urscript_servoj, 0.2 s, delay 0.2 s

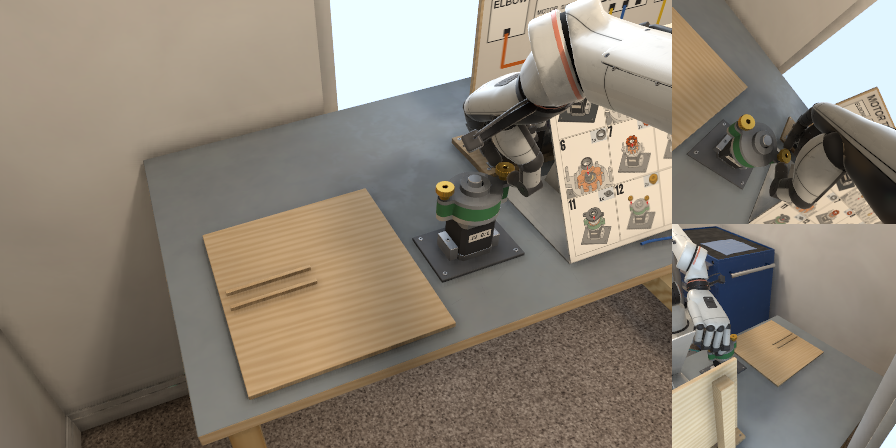R joints 20 -9 114 -24 43 -17, 547 -205 124, -6 -26 -96, 98 -21 0, 14, tips 24 41 155, 24 92 156, 9 61 105, -14 57 94, -30 56 84. Torso joints 300. Camera 107 315 635, 65 -35 -67, -53 -85 -7
servoj([0.3417, -0.1599, 1.9812, -0.4177, 0.7589, -0.2947])
rq_move(228)
set_thumb([0.024, 0.041, 0.155])
set_index([0.024, 0.092, 0.156])
set_middle([0.009, 0.061, 0.105])
set_ring([-0.014, 0.057, 0.094])
set_little([-0.030, 0.056, 0.084])
set_torso([0.300])

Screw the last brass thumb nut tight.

servoj([0.4735, -0.1473, 1.9672, 0.0882, 0.7819, -1.0812])
set_ring([-0.014, 0.057, 0.093])
set_little([-0.030, 0.056, 0.085])
